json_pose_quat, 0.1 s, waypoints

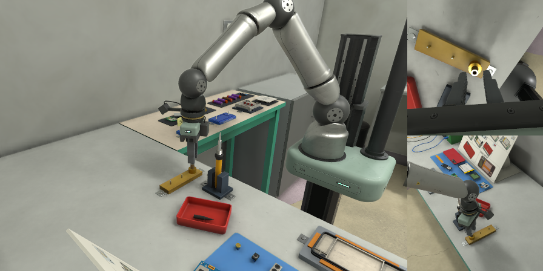R 483 -237 868, 0 0 -100, -86 -52 0, 25. Camera 992 252 1255, -69 -60 -41, -67 75 2
{"arm": {"position": [0.483, -0.237, 0.868], "rotation": [0.002, 0.871, -0.491, -0.001], "gripper": 0.025}}

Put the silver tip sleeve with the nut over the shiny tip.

{"arm": {"position": [0.483, -0.238, 0.850]}}
